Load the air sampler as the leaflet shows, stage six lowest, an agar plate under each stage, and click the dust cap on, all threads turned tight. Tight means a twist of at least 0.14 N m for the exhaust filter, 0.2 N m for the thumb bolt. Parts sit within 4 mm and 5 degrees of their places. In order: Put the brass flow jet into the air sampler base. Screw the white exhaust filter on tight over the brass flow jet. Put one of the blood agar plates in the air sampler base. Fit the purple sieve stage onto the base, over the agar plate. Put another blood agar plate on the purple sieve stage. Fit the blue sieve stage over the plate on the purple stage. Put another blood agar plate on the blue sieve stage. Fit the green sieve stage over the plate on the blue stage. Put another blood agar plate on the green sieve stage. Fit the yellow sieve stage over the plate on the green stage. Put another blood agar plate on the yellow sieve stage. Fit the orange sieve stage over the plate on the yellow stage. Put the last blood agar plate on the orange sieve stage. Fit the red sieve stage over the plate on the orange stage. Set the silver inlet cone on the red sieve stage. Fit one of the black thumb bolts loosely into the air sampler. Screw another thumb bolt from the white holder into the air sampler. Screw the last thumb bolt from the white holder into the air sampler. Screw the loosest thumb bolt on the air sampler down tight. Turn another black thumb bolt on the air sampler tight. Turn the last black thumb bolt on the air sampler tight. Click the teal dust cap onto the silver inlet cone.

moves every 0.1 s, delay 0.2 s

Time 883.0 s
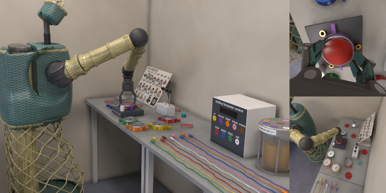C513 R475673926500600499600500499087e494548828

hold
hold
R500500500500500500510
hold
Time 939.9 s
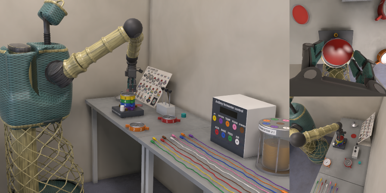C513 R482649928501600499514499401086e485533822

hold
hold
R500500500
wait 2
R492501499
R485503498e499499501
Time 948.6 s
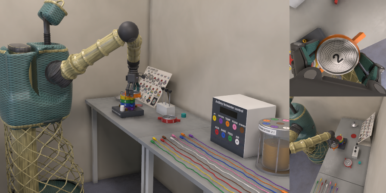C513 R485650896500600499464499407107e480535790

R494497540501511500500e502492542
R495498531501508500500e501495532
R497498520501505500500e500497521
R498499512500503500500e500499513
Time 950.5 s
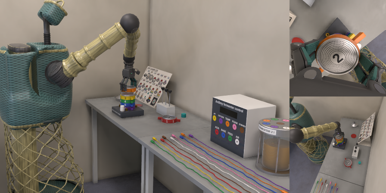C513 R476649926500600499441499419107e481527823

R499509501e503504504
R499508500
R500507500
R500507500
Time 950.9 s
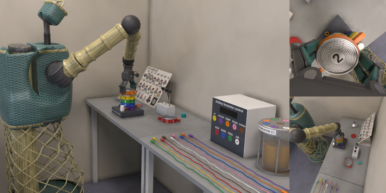C513 R476654927500600499441499419107e482529826

hold
R499500500
hold
hold
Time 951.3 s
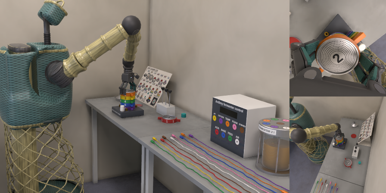C513 R476656926500600499441499419107e483530828

R500500500500500500510
hold
hold
hold
R500498501
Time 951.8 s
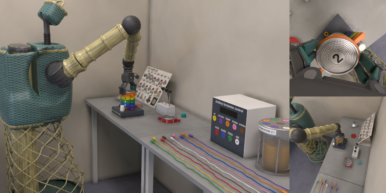C513 R476657926500600499441499419112e483530828

R500491500
R500482501500500500487e496495492
R500473505500498500500e495494491
R502470510500494500500e496495495
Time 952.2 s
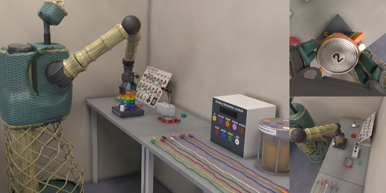C513 R476655926500600499441499419112e482529827

R506481520500488500500e502501507
R508496527500484500500e508510519
R509503531500482500500e510514524
R509503531500482500500e509515524
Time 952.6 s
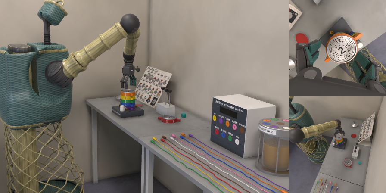C513 R477644931500600499449500414099e481528826

R508502530500482499500e508514524
R509502530501482499500
R509503531501482500500
R509504530500482500500
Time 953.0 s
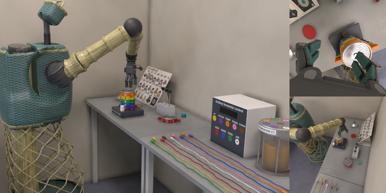C513 R481645944500600499475499403099e485534837

R509510530500482499500e507519526
R509517531501483499500e509524526
R509528530501483500500e509528529
R509534530500482500500e508530531
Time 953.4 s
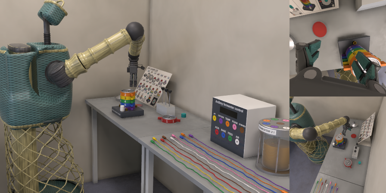C513 R485648958500600499503499400099e488541848

R508537530500482500500e507532532
R508537531501482500500e506533529
R509538530501483499500e504534529
R509536528501484499500
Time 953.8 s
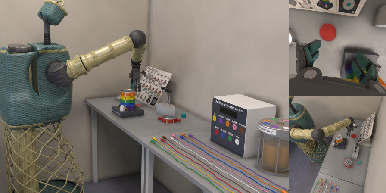C513 R489661971499600498530498404099e492554861

R507530524501486499500
R506523519501489500500
R504516512501492500500
R502510507501495499500
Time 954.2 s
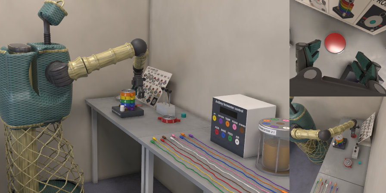C513 R492677983500600499552499415099e493568874

R500504504
hold
R501500500500500500500
Re502503498
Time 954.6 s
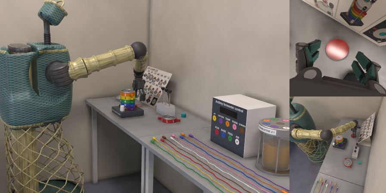C513 R493682987500600499559499420099e492573878

hold
hold
hold
R497507498
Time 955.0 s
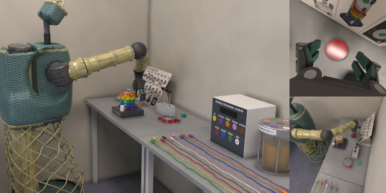C513 R494682987500600499559499420099e493573878

R495515496
R495519497
R497518498e502511502
R499515499e502511501
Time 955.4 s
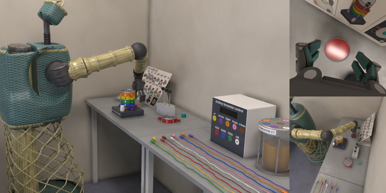C513 R493685986500600499559499420099e493574878

R500511500
R500506500
hold
hold
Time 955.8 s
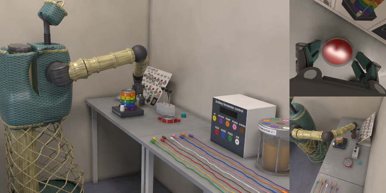C513 R492692986500600499559499420099e493578879

R500499500500500500485
hold
hold
hold
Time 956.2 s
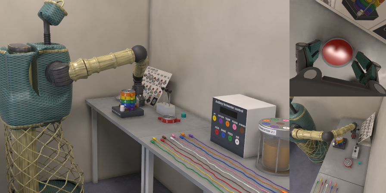C513 R492692986500600499559499420099e493578879

hold
R500500500500500500497
R499500500500500500497
R499500500500500500497
hold
R500499500
R500491500
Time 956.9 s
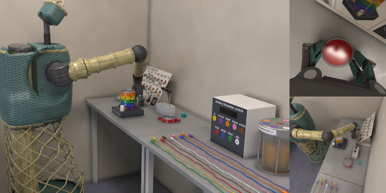C513 R492692986500600499560499420086e493578879

R500481498
R498470491e501480485
R496462482e503475476
R494458473e503471469
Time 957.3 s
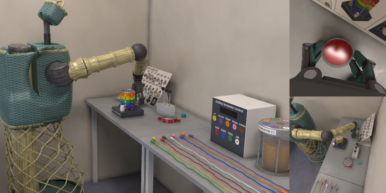C513 R492687985500600499559499420086e493575878

R494459468e502470465
R493459467e500469463
R493459467e499472463
R493459466e498474462
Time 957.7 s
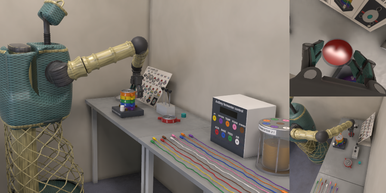C513 R490669973500600500559500420086e494563865

R493460466e497475461
R493461465e496476461
R492465462e496480458
R491477457e497486455
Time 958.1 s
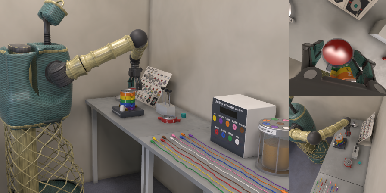C513 R487651958500600500559500420086e493551848

R491490453e497491456
R492497458e498495461
R494499467e498498469
R496500478e498498479
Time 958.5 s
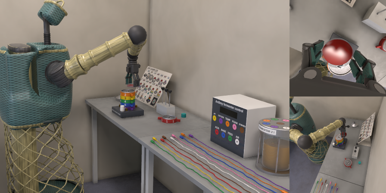C513 R483643940500600500559500420086e492544828

R497500486e499499488
R498499493e500500494
hold
hold
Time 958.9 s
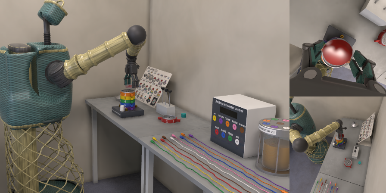C513 R481642931500600500559500420086e491543818

hold
hold
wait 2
R493501496
R487503492
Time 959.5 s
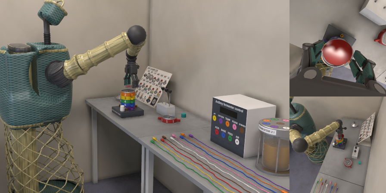C513 R481642930500600499559499419086e491543818

R486506491
R489509492e501503496
R494510496e502505499
R498510499e503505502
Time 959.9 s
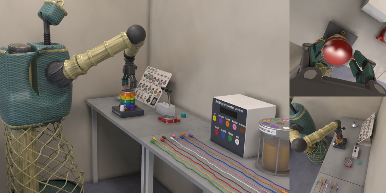C513 R477644928500600499559499420086e490542816

R500509500
R500507500
R500504500
hold
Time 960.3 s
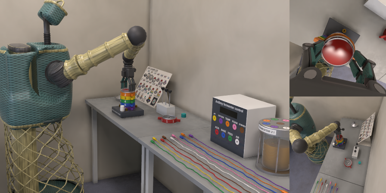C513 R476648927500600499559499420086e491544816

hold
R500501500500500500510
hold
hold
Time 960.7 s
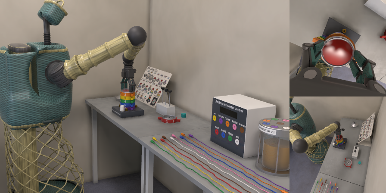C513 R476649927500600499559499420087e492544817

R499499501
R499494501
R500485500
R509482495500501500516e496496487
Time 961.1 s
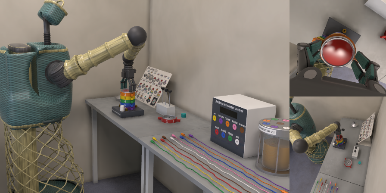C513 R476649927500600499559500420096e492545817

R524485486500502500500e498503477
R538494479500503500500e500508471
R545503476500504500500e502512471
R547510476500504500500e503515473
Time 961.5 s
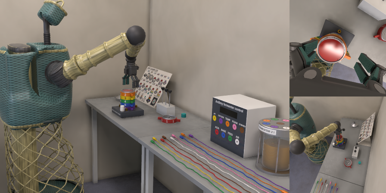C513 R483643923500600499558500418112e490544811

R546514475500504499500e503516476
R545518475500504499500e503517479
R544523476499504499500e504519483
R542526478499503499500e505519487
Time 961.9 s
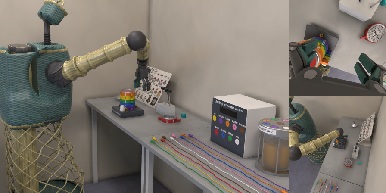C513 R503647912499600500553500415112e491550799

R541528479500503499500e505519489
R541529479500504499500e505519490
R540530478500504500500e505520492
R540530479500503499500e505519495
